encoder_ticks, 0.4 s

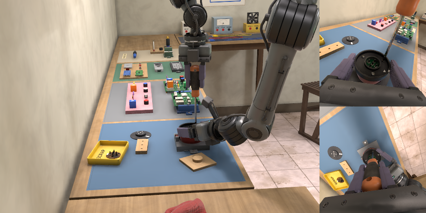R joints 64 10 -103 95 -74 -27 102, 329 7 199, 1 2 -100, -95 31 0, 33. L joints 28 25 -116 58 43 21 -124, 343 37 57, 43 -85 -31, -89 -45 0, 81. Torso joints 669. Base. Camera 505 1181 544, -5 -94 -33, -100 6 -4
2774,2162,881,3130,1209,1737,3205,33,2363,2335,726,2702,2538,2284,643,81,669,0,0,2048

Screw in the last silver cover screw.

2779,2164,877,3142,1210,1730,3660,20,2365,2337,725,2707,2537,2281,641,72,669,0,0,2048
